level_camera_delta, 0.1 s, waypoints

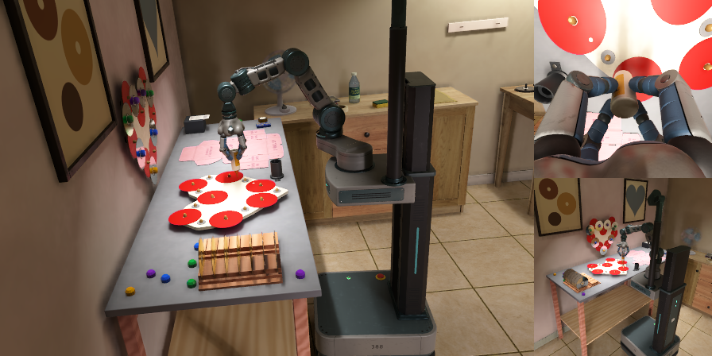R -193 664 1726, 0 100 0, -77 0 64, 29, tips 0 -23 157, 24 0 157, 0 26 157, -24 0 157. Base. Camera 793, -4 41 91, 100 9 0

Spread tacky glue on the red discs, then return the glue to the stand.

R499502501500500500485t500510496i485501493m500484493r514501494 B500500500
